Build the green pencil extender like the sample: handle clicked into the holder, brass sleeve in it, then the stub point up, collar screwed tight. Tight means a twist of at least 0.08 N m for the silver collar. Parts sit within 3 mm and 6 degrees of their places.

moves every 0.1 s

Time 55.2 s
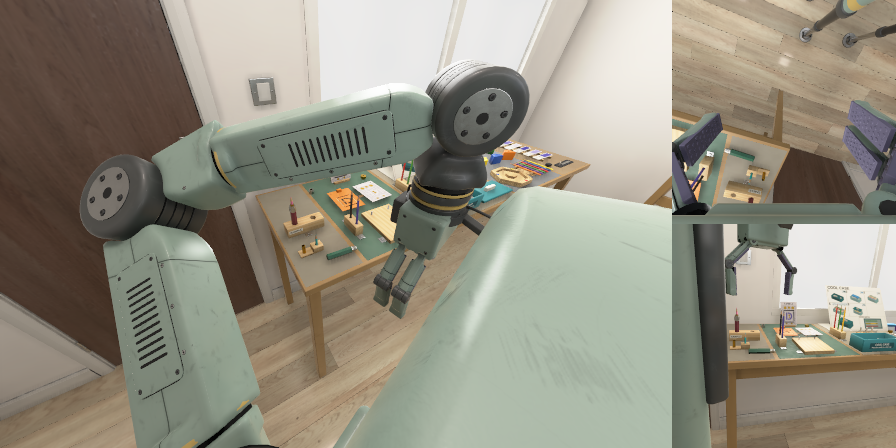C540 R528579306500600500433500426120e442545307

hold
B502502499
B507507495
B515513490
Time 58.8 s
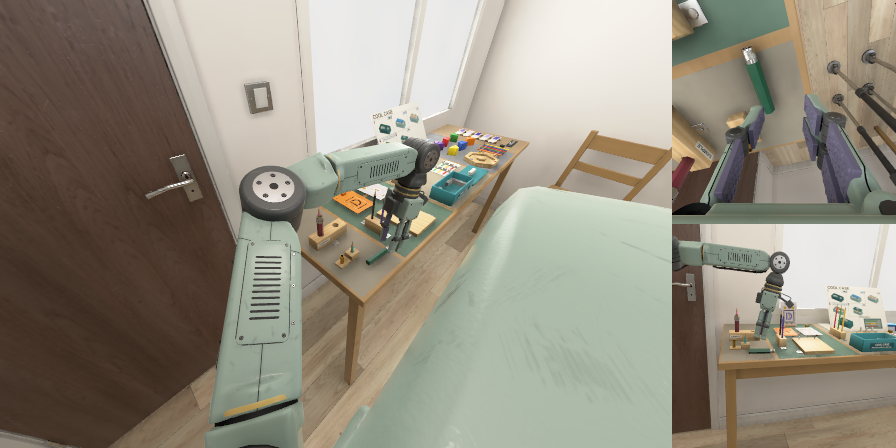C540 R537621372484597485551495414042e474557324

R506528541503478506500
R504523525503487504500
R502515509502495502500
R501507501
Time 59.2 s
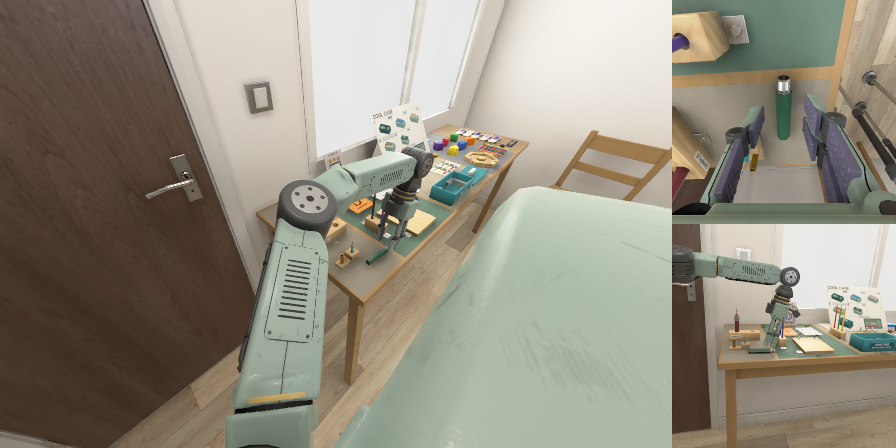C540 R538629380481597484565500424042e486565327

R501502500
hold
hold
R500512500
R499523500
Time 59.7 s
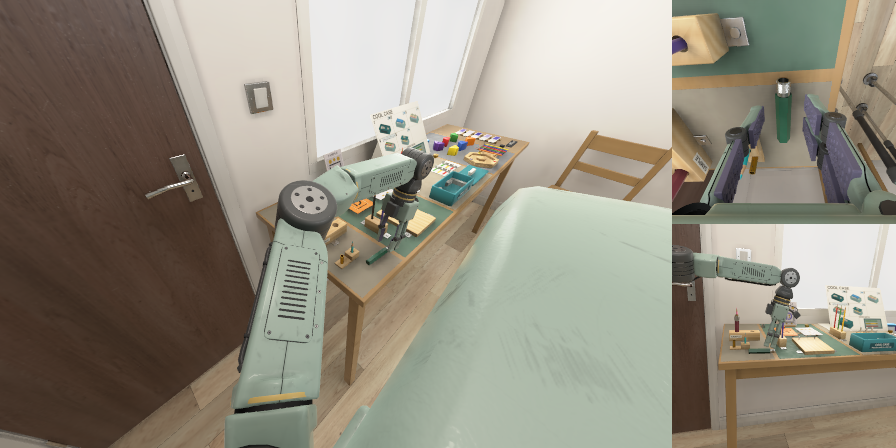C540 R539631381481597484565500424042e485566327

R499522500
R500514501
R500506500
hold
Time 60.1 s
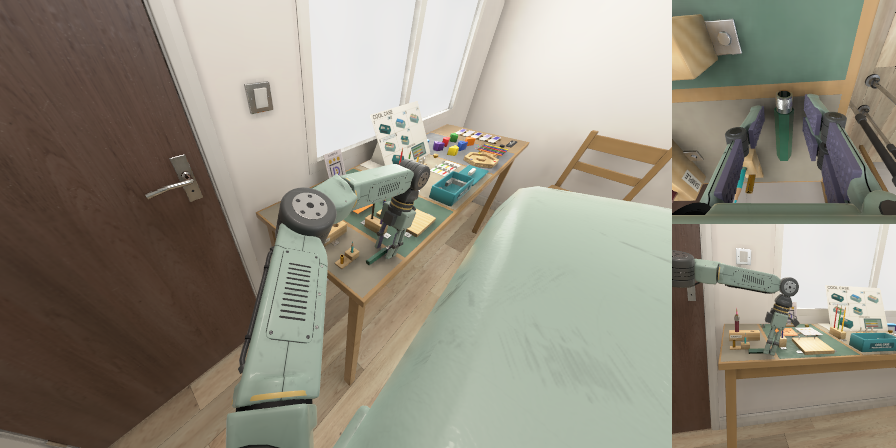C540 R538638381481597484565500424042e485569328

R500502500
R500502500500500500460
R500502500500500500460
R500502500500500500460
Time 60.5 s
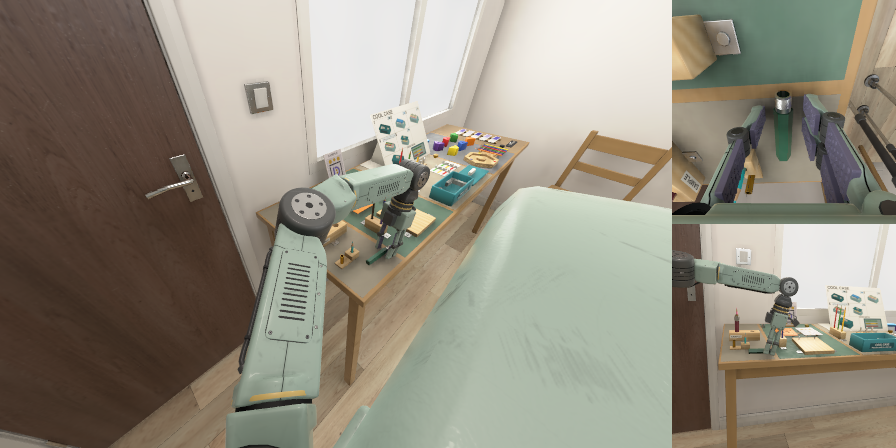C540 R539638380482597484565500424038e485569328

R499502501500500500462
hold
hold
hold
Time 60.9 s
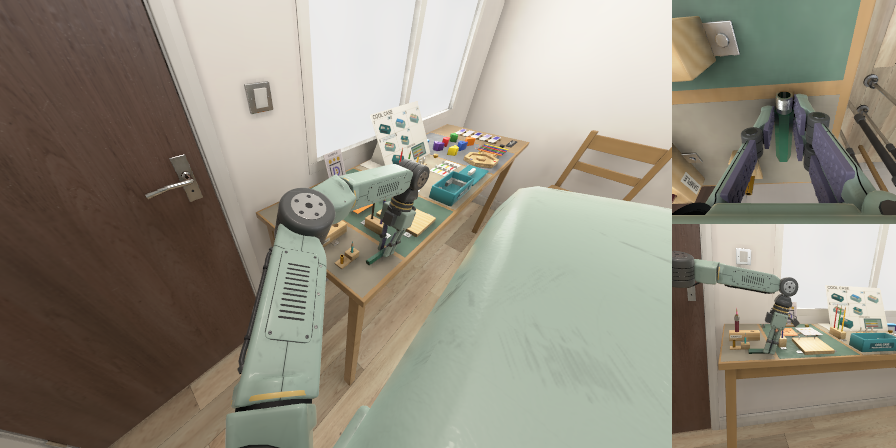C540 R539638381482597484564499423020e484569328

hold
hold
hold
R499489501501499501500
R498475501502498501500
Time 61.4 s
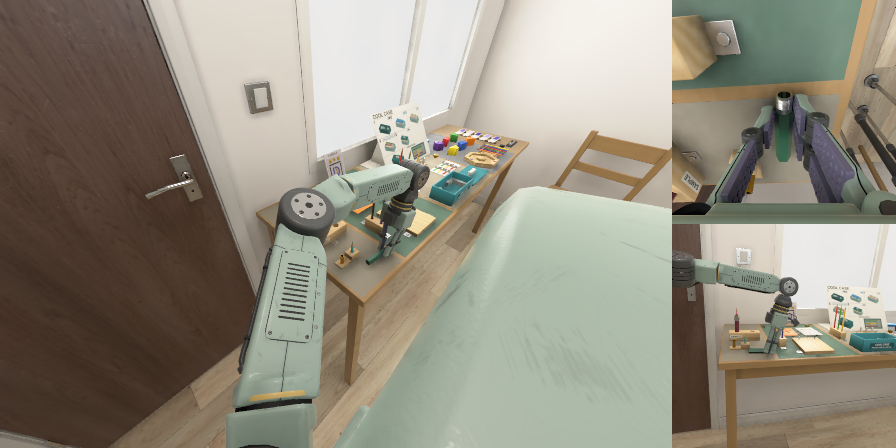C540 R538637381482597484565500424019e485568328

R494460503507496502500
R488452506514493503500
R481454510523487503500e470462486
R474462512530483503500e459474486
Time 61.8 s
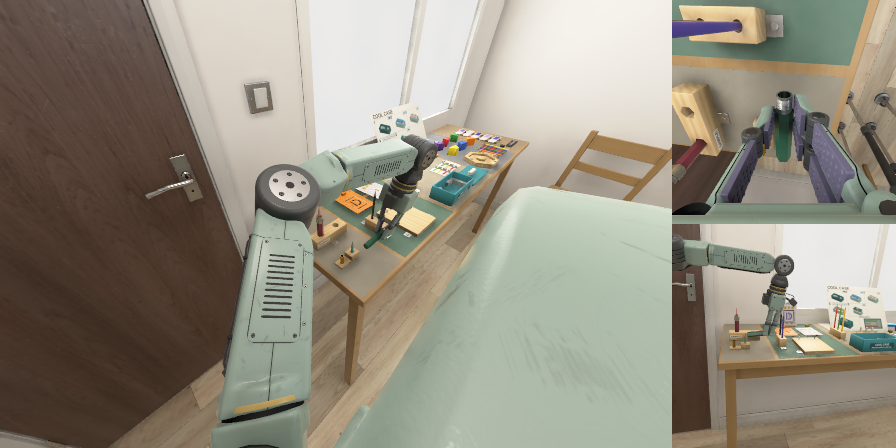C540 R533618383479598503573518434019e477555324

R471470514534481501500e452492488
R471478515535481498500e453504490
R471483516537482494500e455507489
R472487515537484492500e457514489
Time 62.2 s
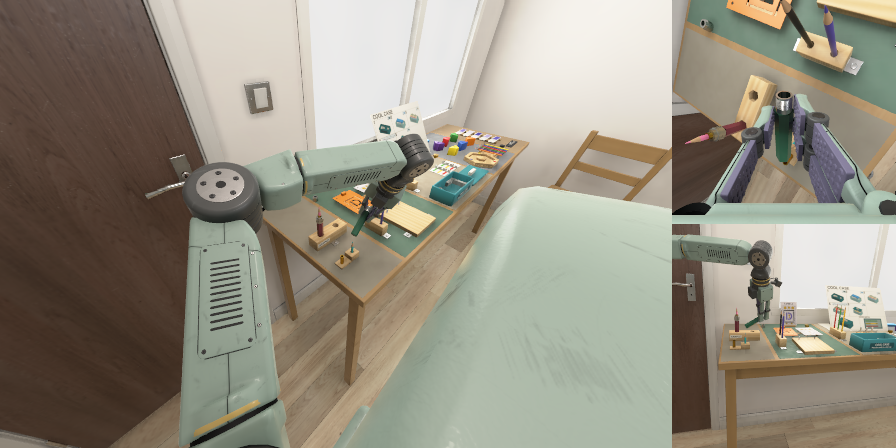C540 R521607390475585547588540474019e456554319

R472489515536486489500e460516488
R471492516537487487500e462513486
R471495515537489485500
R472500514536492484500e470517487
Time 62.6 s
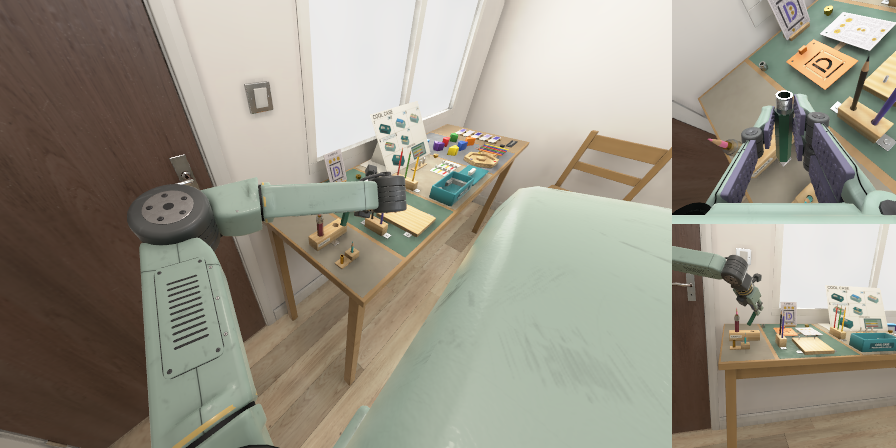C540 R508603396476554581596526511019e440560313

R475509512532495484500e472525489
R480517510527498486500e478532493
R489517505515499492500e491519498
R496513502505500497500e499503500
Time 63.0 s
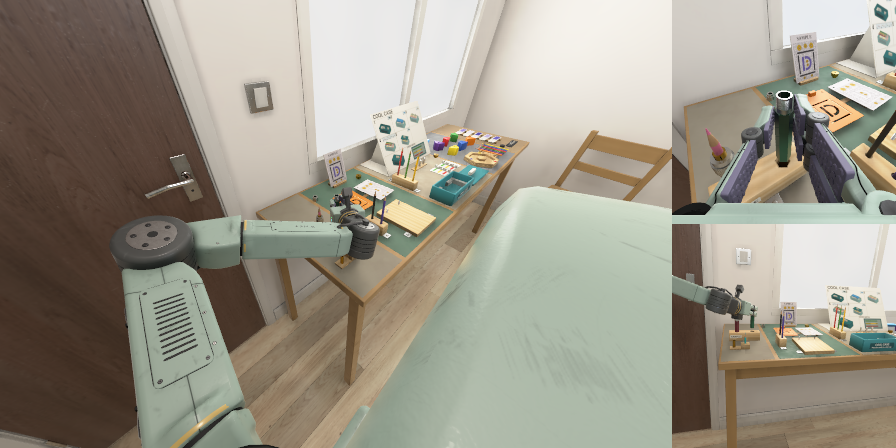C540 R500609400479525595598501521019e431570310

R500506500
hold
hold
hold
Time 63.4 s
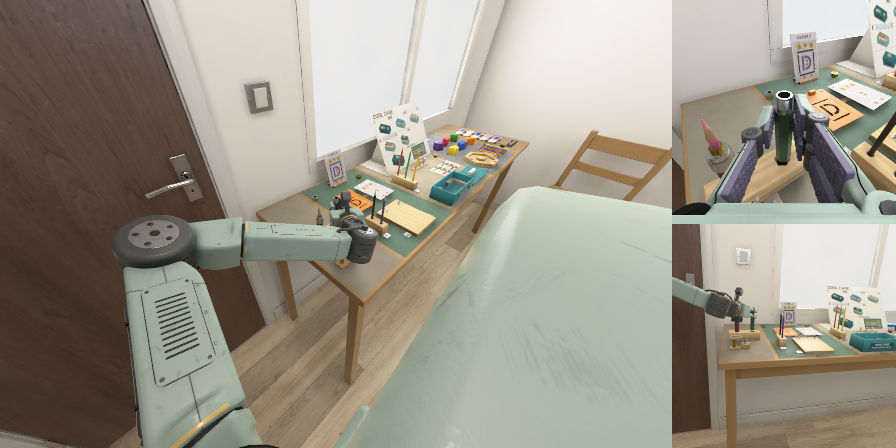C540 R500611400480525595598500521019e431570310

R499503501e503495501
R499507502e506491502
R499508501501500500500e506491502
R499508500e504492501
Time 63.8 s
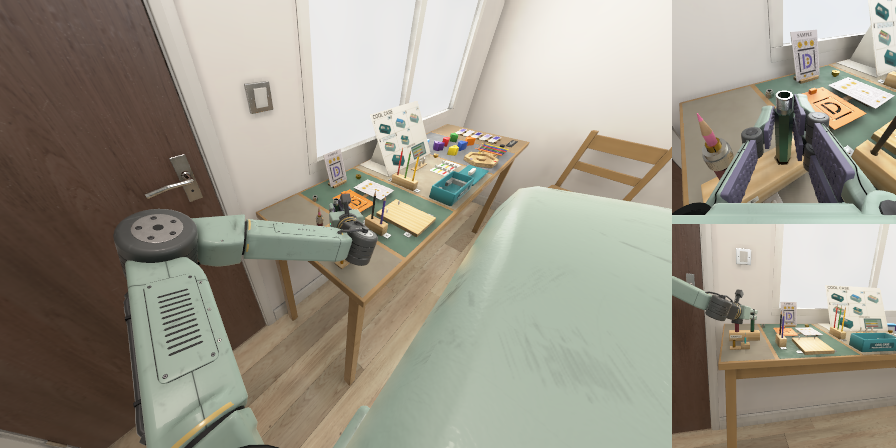C540 R499613401479524595598500521019e433567310

R500506500e503494501
R500505500e503495501
R500503500
hold
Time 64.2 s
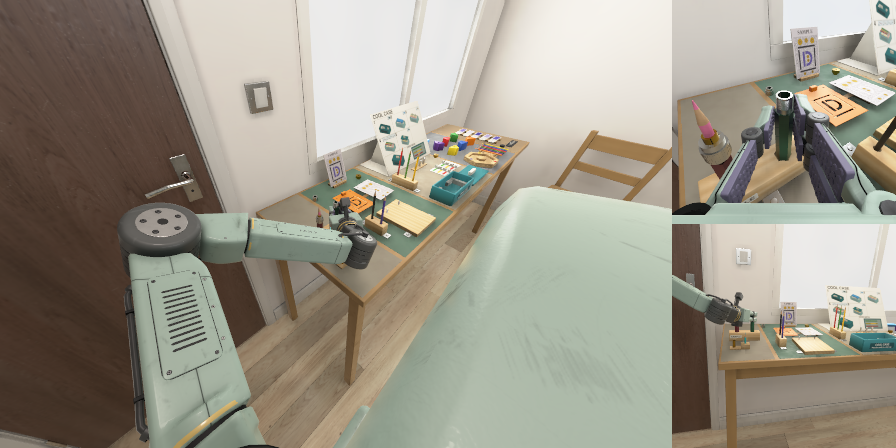C540 R499615401480524595598500521019e434565311

hold
hold
R500506500e505494502
R500513500e510489504
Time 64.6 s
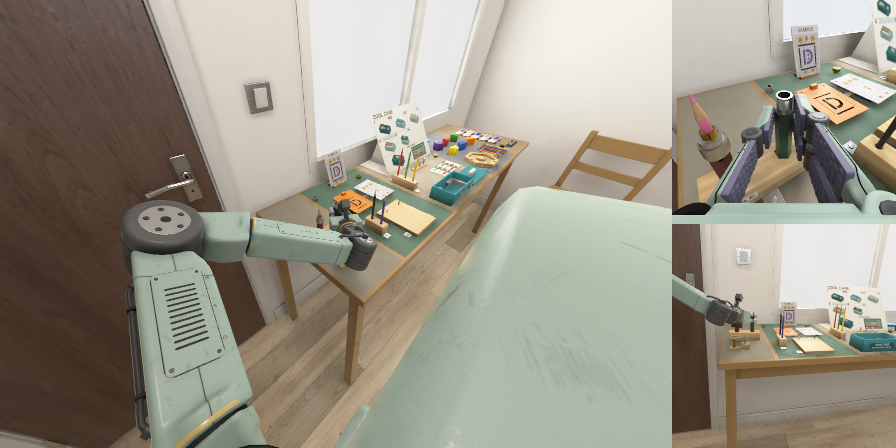C540 R499617401480524595598500521019e435565311

R500515500e513488505
R500515500e514489505
R500513500e511491504
R500510500e509494503
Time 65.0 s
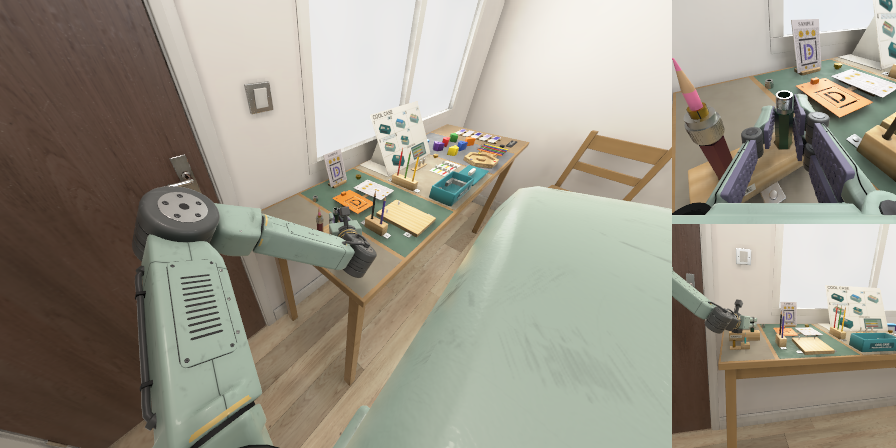C540 R499622401479522595598500521019e441560314

R500511500e506496502
R500513500e505498502
hold
R500512500496500499500
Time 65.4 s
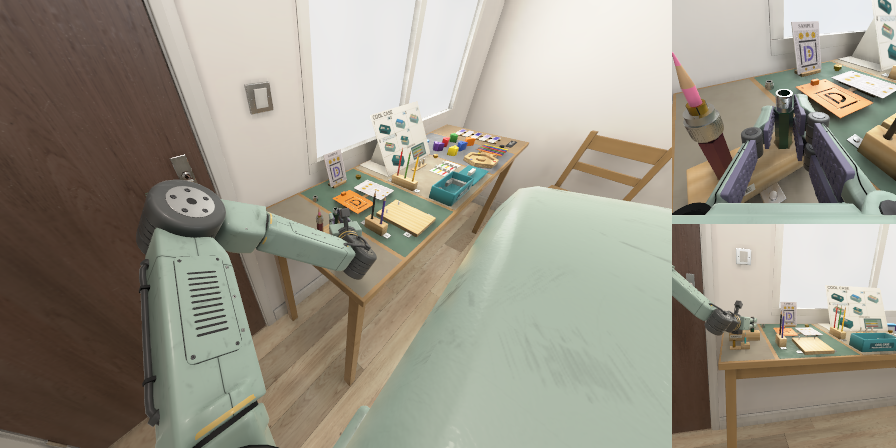C540 R499622401479521596598500521020e443558315

hold
hold
R500505500
R500499500
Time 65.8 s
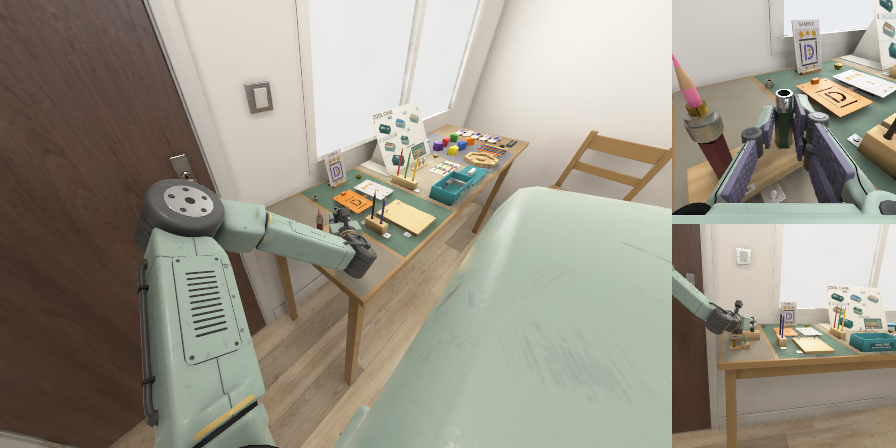C540 R499622401479522595598500521019e443557314

R501498500
hold
hold
R500498500500500500510
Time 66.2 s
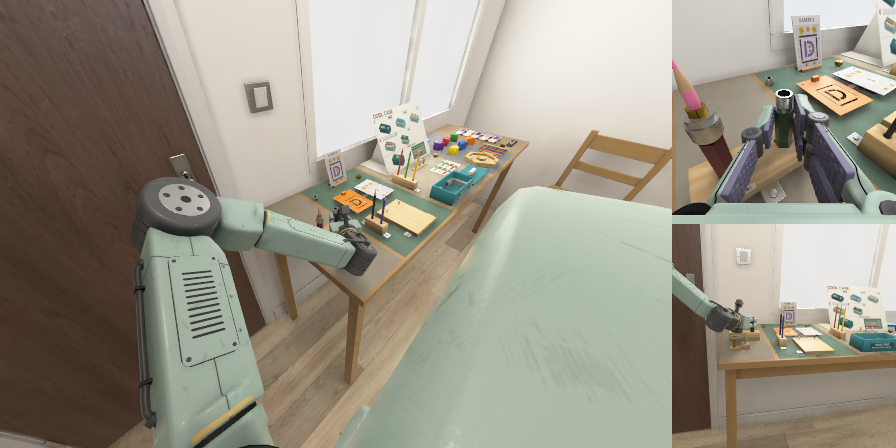C540 R499622401479524595598500521019e443556313

hold
hold
R500501500
hold
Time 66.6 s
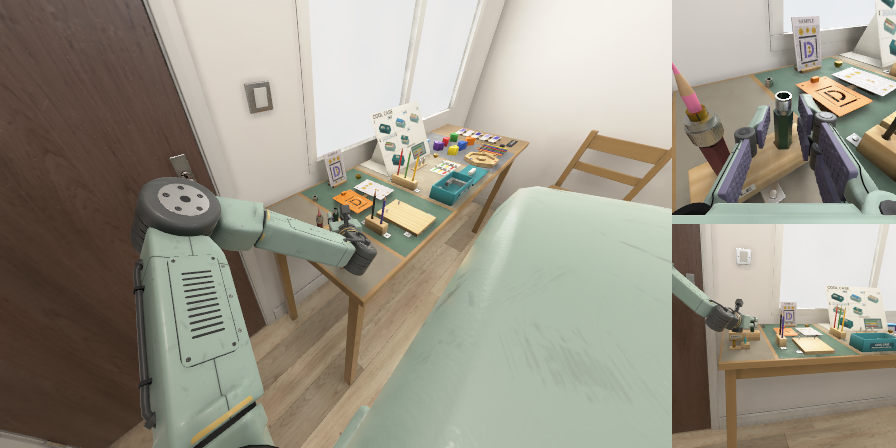C540 R499621401479524595598500521030e442556313

hold
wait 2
R500489498499500500500
R501479496495500500500e492487490
R501480488484501501500e482489484
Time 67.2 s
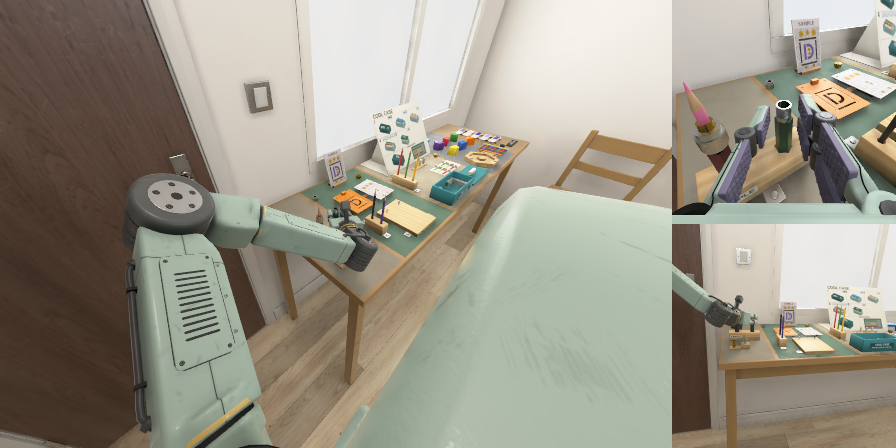C540 R499617400479527594598501521030e441553311

R502489480474503501500e475498482
R503493476470504500500e475507485
R504495475469505500494e481514491
R503497475468506500500e490508495
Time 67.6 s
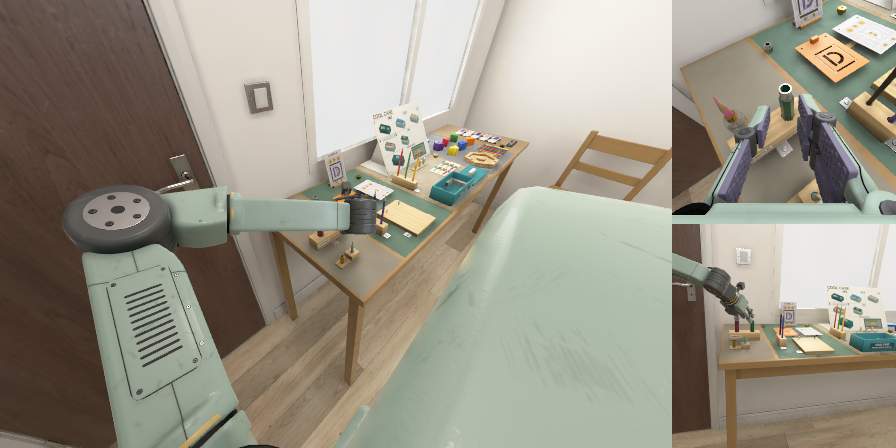C540 R500613390484563576599509514029e431555305

R503499475468506499500e499500499
R504501474469506498500
R504504473468507498500
R503509474469508497500
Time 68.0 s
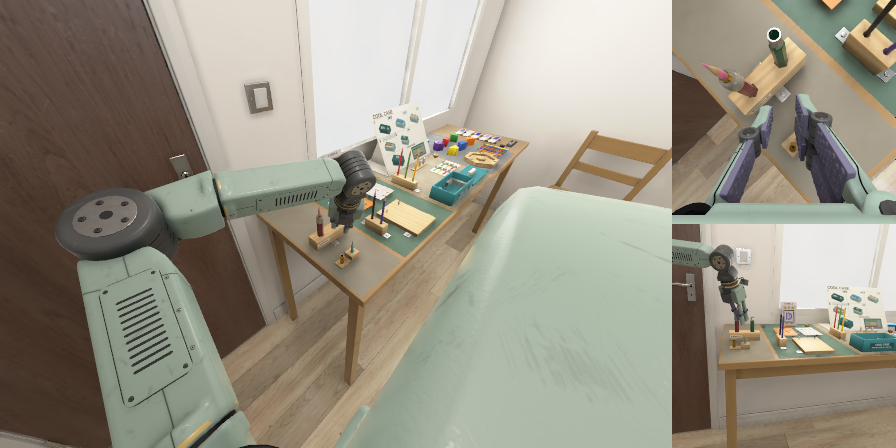C540 R502613379492591540600510499024e431556305

R503515475470508496500
R503528478474507496500
R502537483479505497500
R501531491488502499500
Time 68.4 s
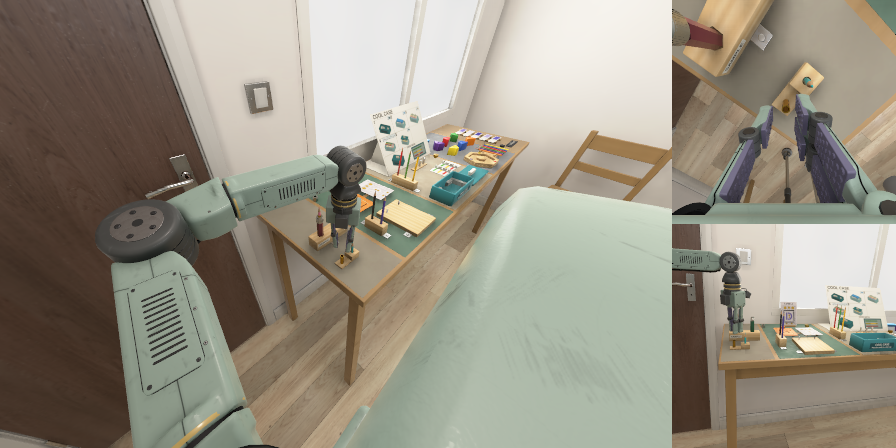C540 R503624369500600503599501486024e434564310

R501518497
R500507499500500500500
R500502500
hold
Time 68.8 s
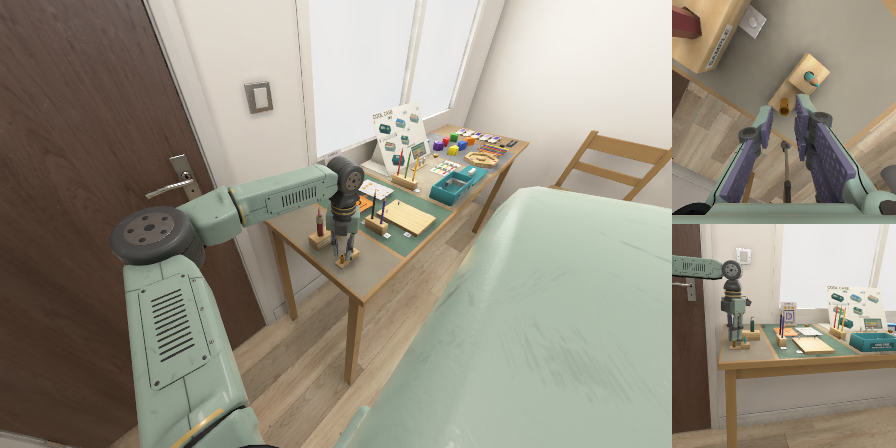C540 R503629368500600500599500485024e434567311

hold
R500509500
R499516500500500500476
R499512501
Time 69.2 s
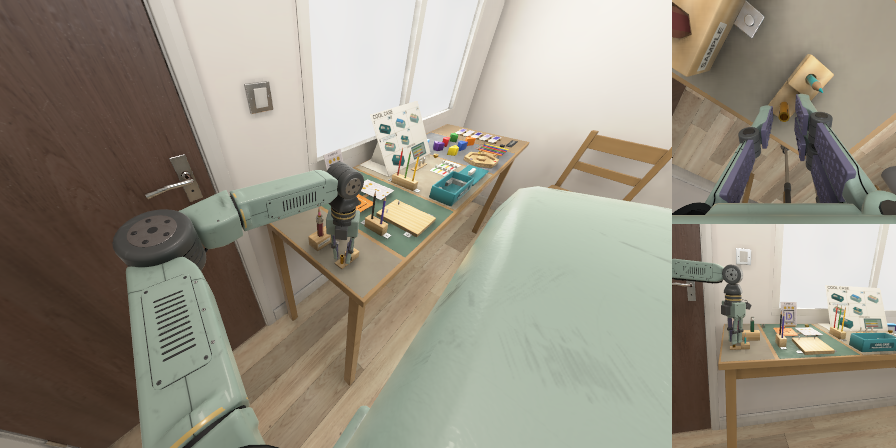C540 R503633368500600500599500485023e434569311

R499504500
hold
R500500500
hold
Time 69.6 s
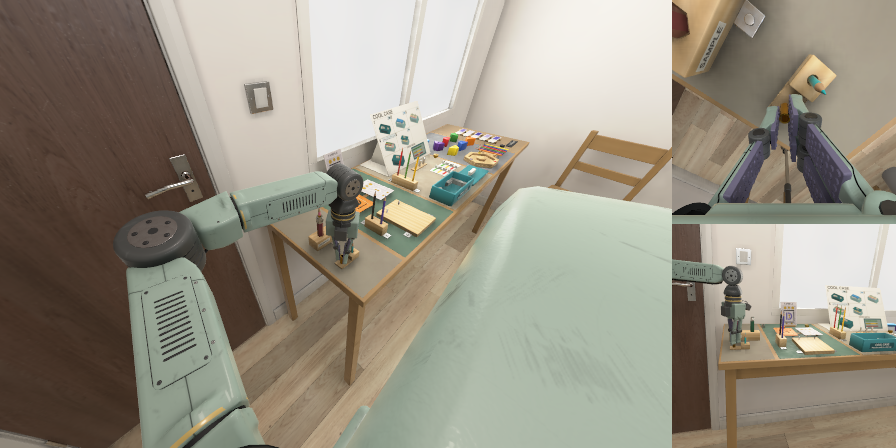C540 R503633369500600500599500485009e433569311

hold
hold
hold
hold
R500489500
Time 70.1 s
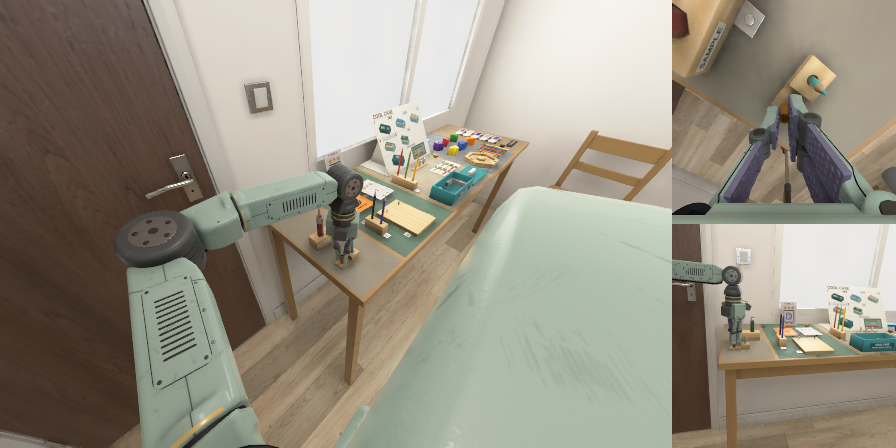C540 R503633369500600500599500485008e434569311

R500477502
R498469515
R497467529
R495468538
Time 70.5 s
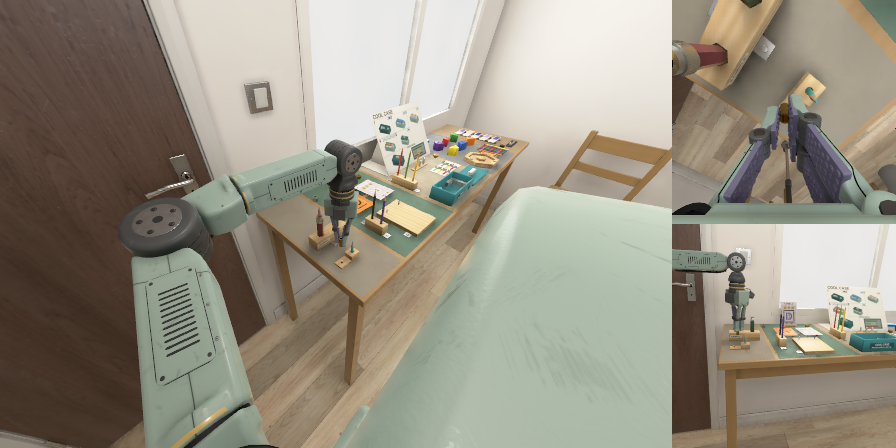C540 R502619377500600499599500485008e437564312

R495470541
R495472541
R494472542
R494475543
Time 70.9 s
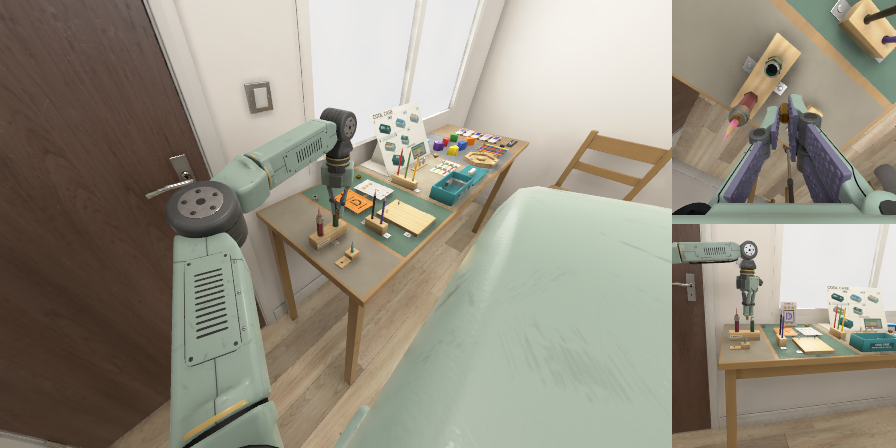C540 R500607395500600499599499485008e451561319

R495480541
R497493525
R499505508
R498507501
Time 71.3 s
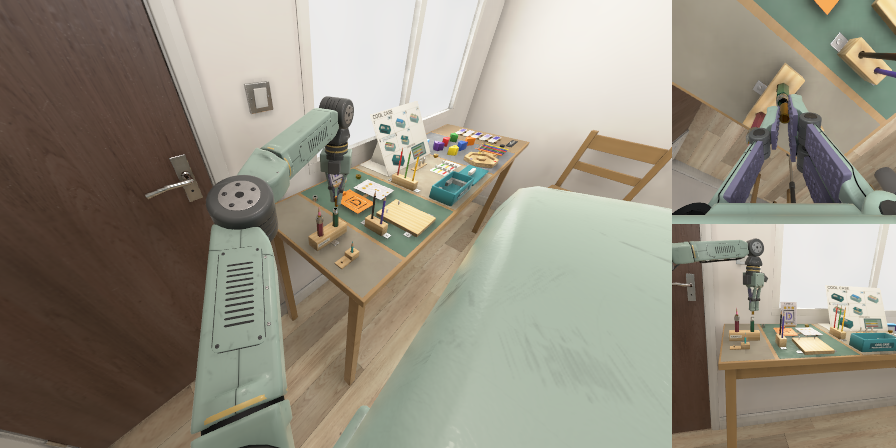C540 R499605404500600500599500485008e463560323

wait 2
R501500500
hold
R500503501
R499505501
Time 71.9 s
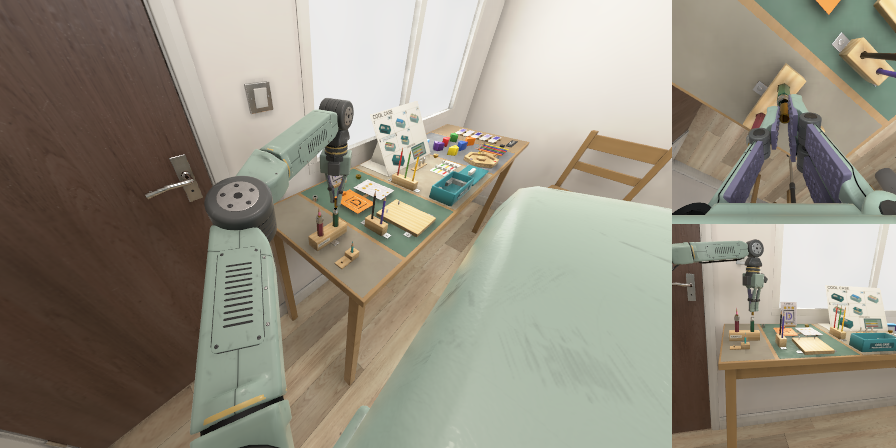C540 R498606404500600500599500485008e462561323

R500507500
R500508500
R500506500
hold
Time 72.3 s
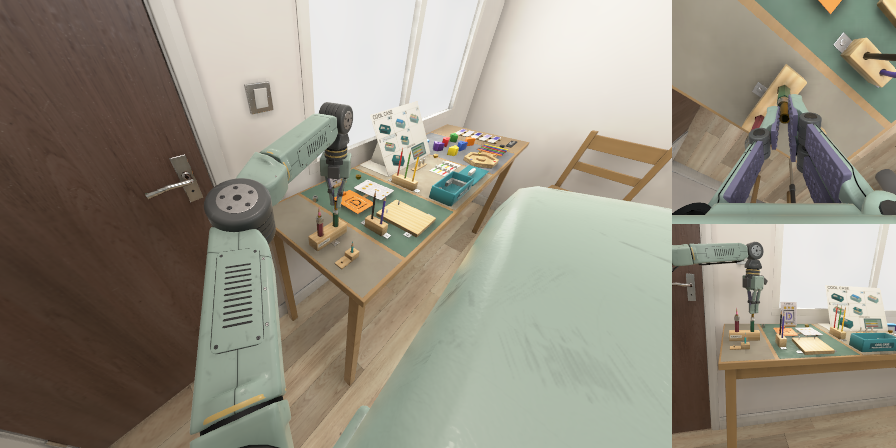C540 R498608404500600500599500485008e461562323

hold
R500498500
R500493500
R500492500
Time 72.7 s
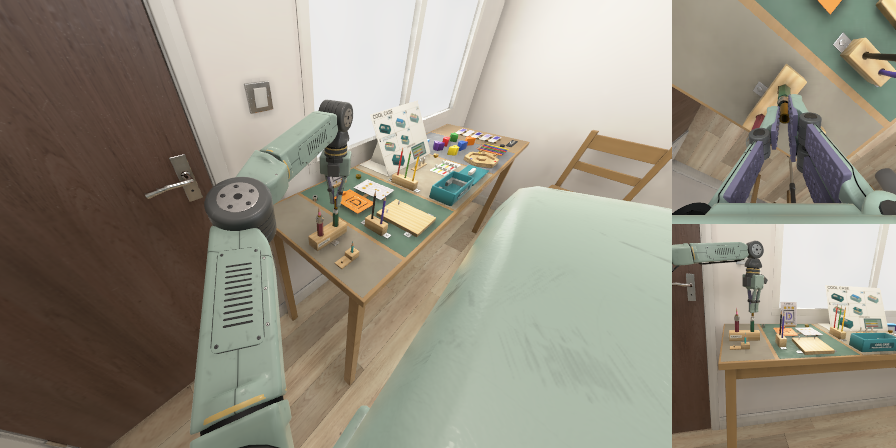C540 R498606404500600500599500485008e462561323

hold
hold
hold
R499502500
R499505500
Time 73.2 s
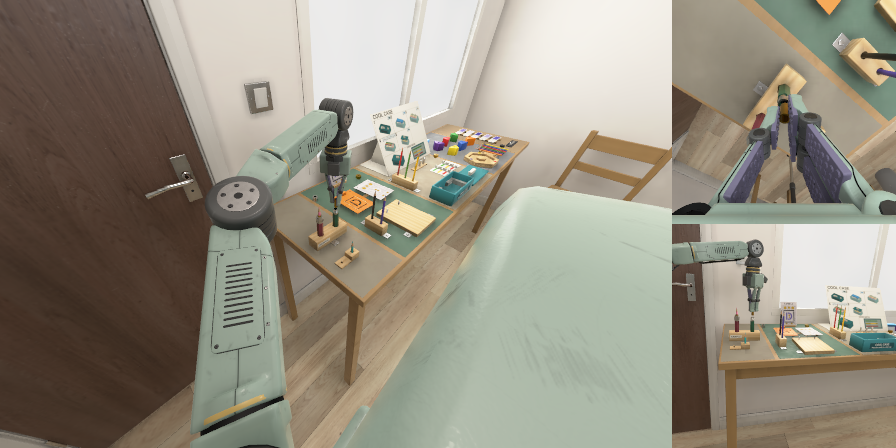C540 R498606404500600500599500485008e462561323

R499508500
R500508500
R500505500
hold
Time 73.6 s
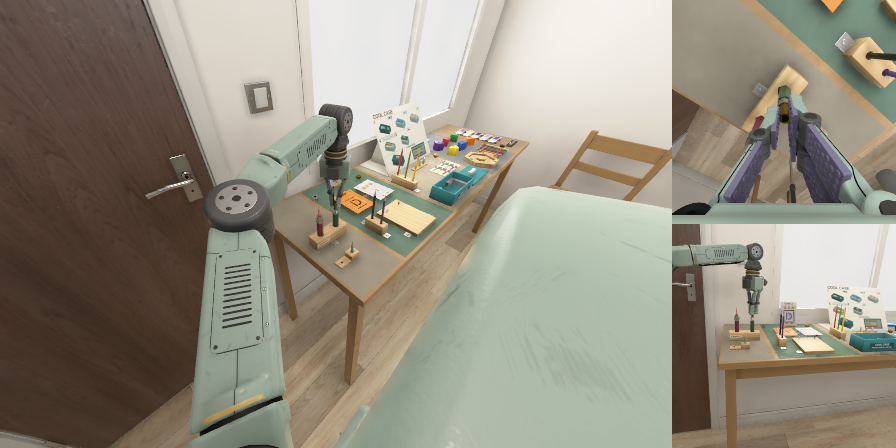C540 R498609404500600500599500485008e461562323

hold
R500506500
R500512500500500500513
R500510500
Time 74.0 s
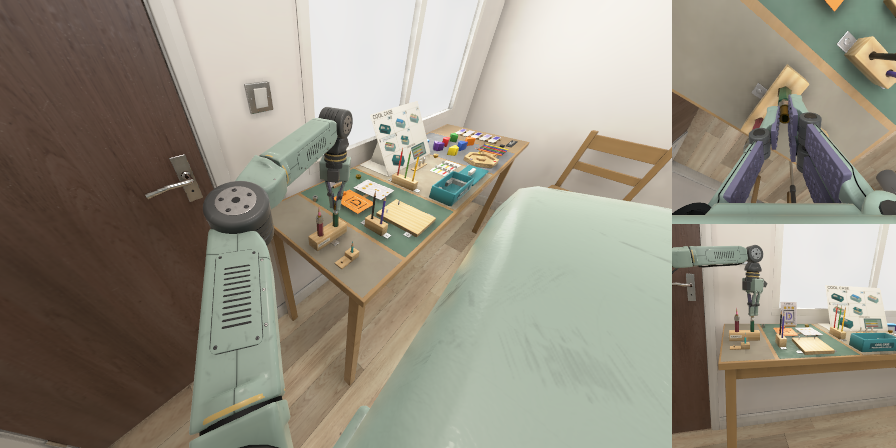C540 R498611404500600500599500485009e460564323

hold
hold
hold
hold
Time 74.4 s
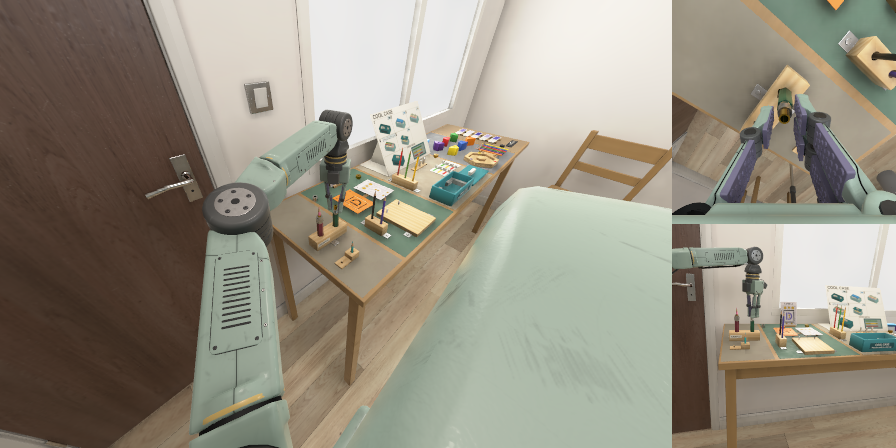C540 R498612404500600500599500485022e460564323

R502494495500496500500
R506489488500490500500
R512494476500481500500
R518504465500472500500
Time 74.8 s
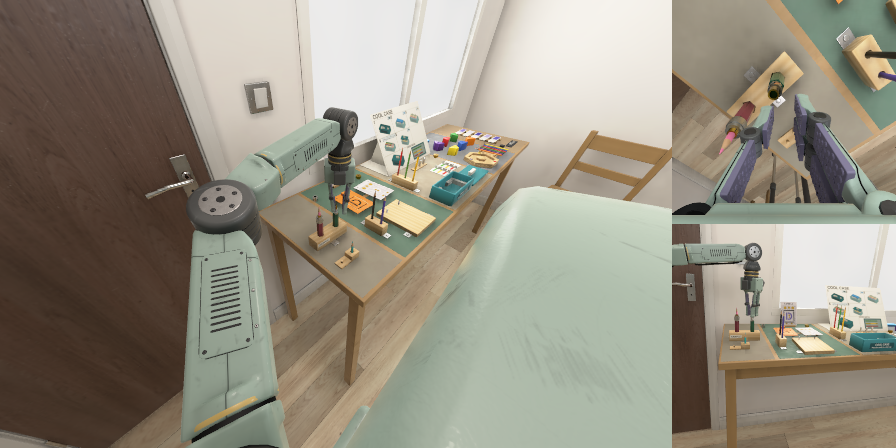C540 R502610396500600500600500507022e456561321

R520511459500468500500
R520513459500468499500
R521517459499468499500e483500492
R519520463499470499500e487502494
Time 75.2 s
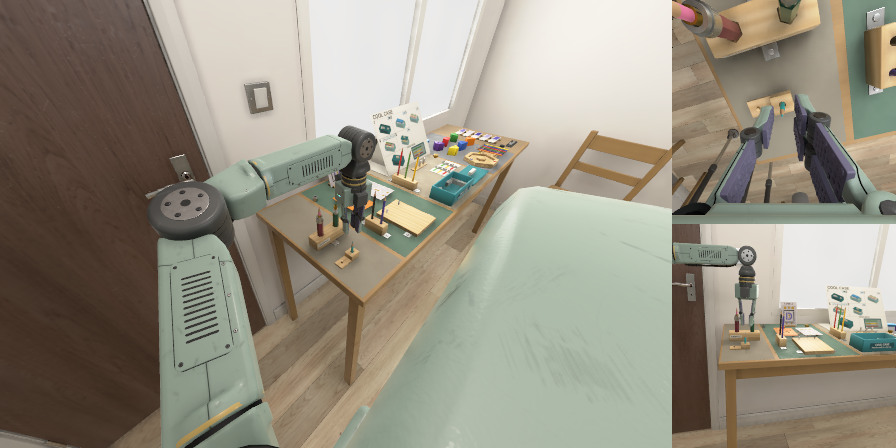C540 R511616379500600500586500552022e446560316

R511518478499482500500e493503497
R504513492
R501507499
hold
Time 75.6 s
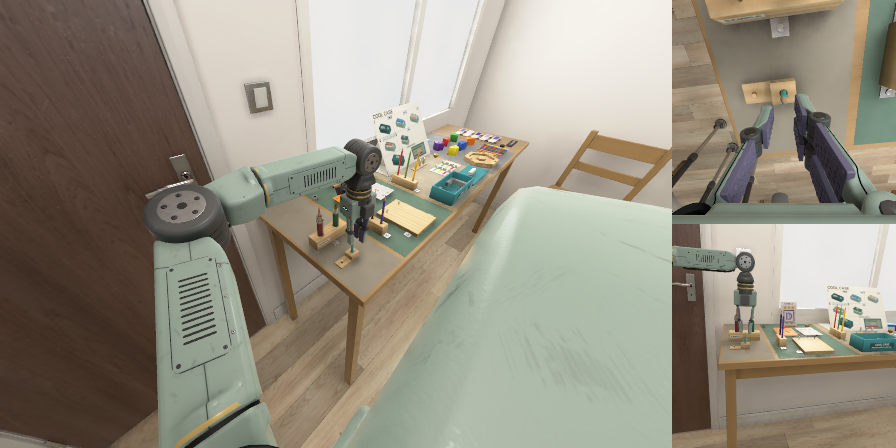C540 R513621375499600500580501560022e445561316

hold
hold
R499507501
R498514501
R498518500
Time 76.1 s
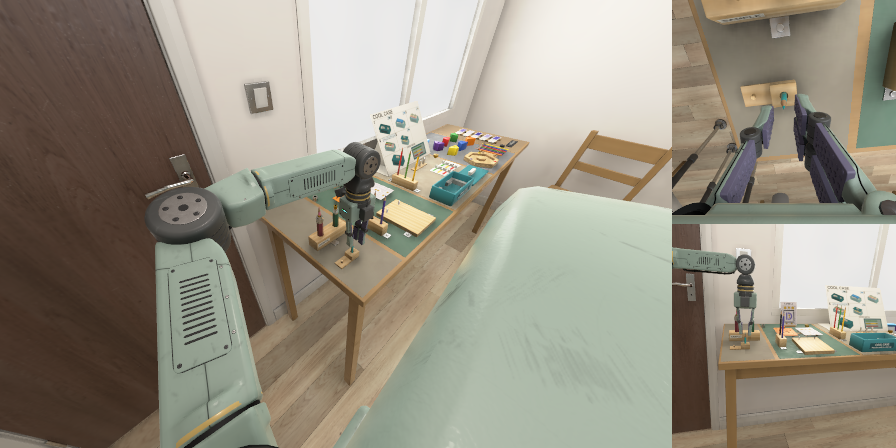C540 R512624375499600499580501560022e444562316

R500517500
R500514500
R500509500
R500504500
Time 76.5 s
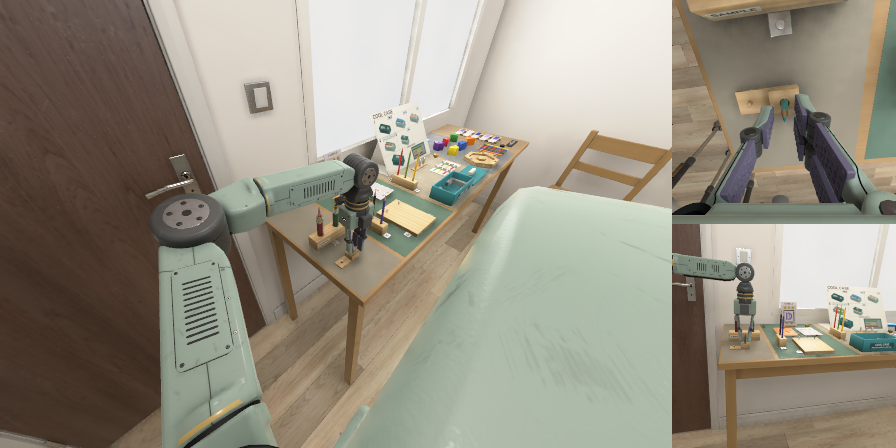C540 R512630375499600499580501560022e444565317

hold
hold
R500500500501500500478
hold
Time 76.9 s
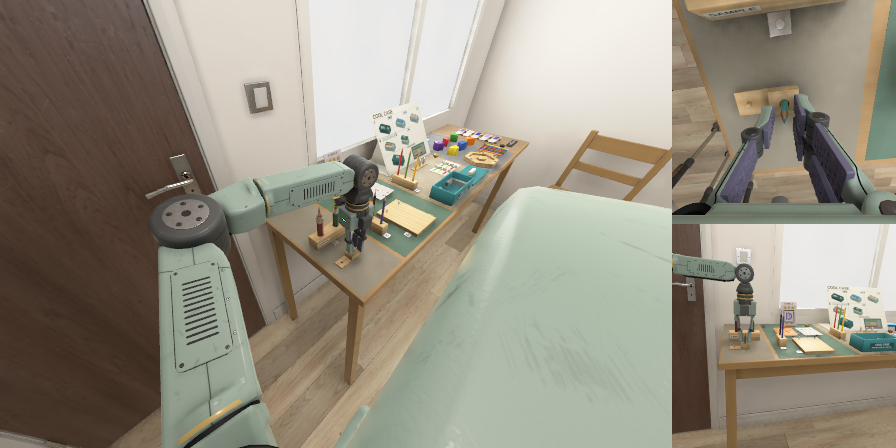C540 R512630375500600500580500560017e444565317

hold
hold
hold
hold
